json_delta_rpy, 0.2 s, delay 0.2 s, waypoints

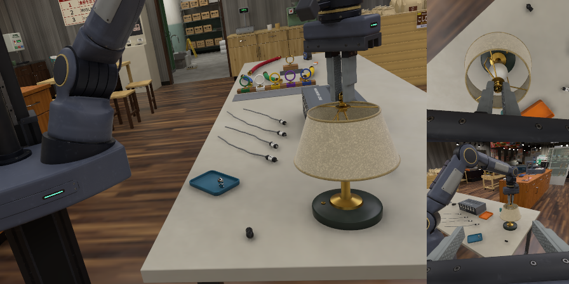R 366 -60 1186, 6 98 -17, 100 -6 5, 110. L 499 522 986, 0 0 -100, -99 -13 0, 13. Camera 916 58 1141, -84 43 -33, 49 86 -15

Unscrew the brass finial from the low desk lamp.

{"right": {"position": {"x": -0.6, "y": 0.1, "z": 0.0}, "rotation": {"roll": 0.0, "pitch": -0.1, "yaw": 0.0}}, "left": {"position": {"x": -1.0, "y": -1.0, "z": -0.5}, "rotation": {"roll": 0.2, "pitch": 0.2, "yaw": 52.1}, "grip": 0.00}}
